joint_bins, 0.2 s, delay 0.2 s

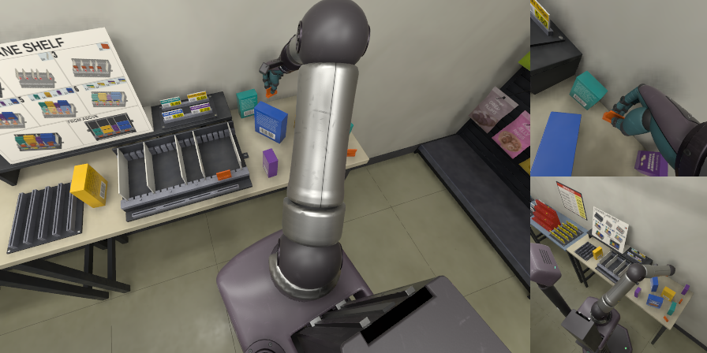R joints 32 44 3 80 39 30 -65, 636 -244 89, 1 0 -100, 100 8 1, 0, tips 15 39 124, 24 53 126, 7 56 126, -9 41 57, -21 40 52. Torso joints 704. Base. Camera 3 120 694, 45 -24 -86, -47 -88 0

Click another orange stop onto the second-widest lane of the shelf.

113 110 127 156 128 110 141 0 128 128 128 128 128 128 128 128 128 128 128 128 128 128 128 128 128 128 128
